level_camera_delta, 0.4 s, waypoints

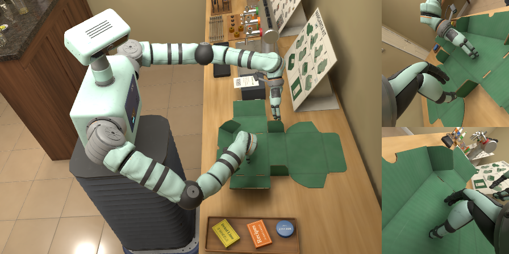R 46 1102 896, 1 100 1, 29 -1 96, 73, tips 11 -3 104, 18 82 106, 2 83 104. L 172 1005 1003, 11 99 -2, 12 0 99, 31, tips 13 -18 104, 17 -61 106, 4 -61 105. Base. Camera 1116, -13 71 70, 98 18 0

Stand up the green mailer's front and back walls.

R500512498500500501499t502501500i500499500m502498501 L505530495500499501490t500495500i501506500m500504500 B500500500
